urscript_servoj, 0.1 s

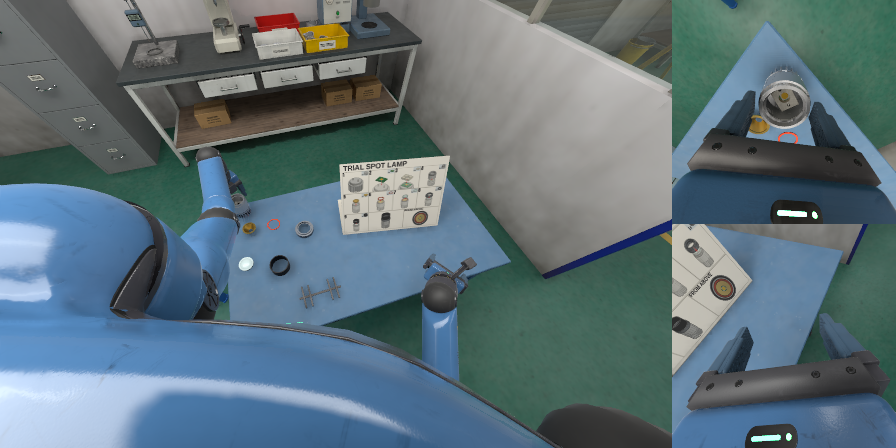R joints -12 -21 127 -29 -65 -143, 452 -236 160, 70 -30 -64, -39 -92 0, 94. L joints 42 43 47 1 -90 -152, 520 608 99, 0 -1 -100, 94 -35 1, 76. Torso joints 788. Base. Camera 96 22 849, 50 16 -85, 31 -95 0
servoj([-0.2072, -0.3676, 2.2246, -0.5012, -1.1361, -2.4942]) # right
rq_move(0) # right
servoj([0.7320, 0.7425, 0.8286, 0.0106, -1.5744, -2.6575]) # left
rq_move(48) # left
set_torso([0.788])
set_base([0.000, 0.000, 0.0000])

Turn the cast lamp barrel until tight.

servoj([-0.2083, -0.3671, 2.2225, -0.5024, -1.1353, -2.4926]) # right
servoj([0.7326, 0.7447, 0.8236, 0.0120, -1.5711, -2.6583]) # left
set_base([0.000, 0.000, -0.0001])
